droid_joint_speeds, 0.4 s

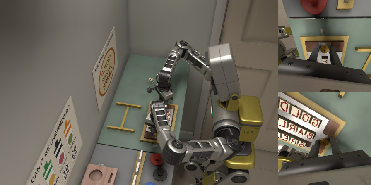R joints 101 45 -88 121 102 -94 42, 355 -145 44, 0 0 -100, 57 -82 0, 35. L joints 115 28 -105 110 -70 81 -32, 378 71 45, 0 0 -100, 94 -34 0, 34. Torso joints 368. Base. Camera 345 1084 1382, 8 -70 -71, -99 -10 -2

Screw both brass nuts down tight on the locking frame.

[-0.09, -0.01, 0.11, -0.01, -0.03, -0.07, -2.18, 0.69, 0.20, -0.05, -0.23, 0.00, 0.15, -0.18, 2.12, 0.69, 0.000, 0.000, 0.000, 0.000]
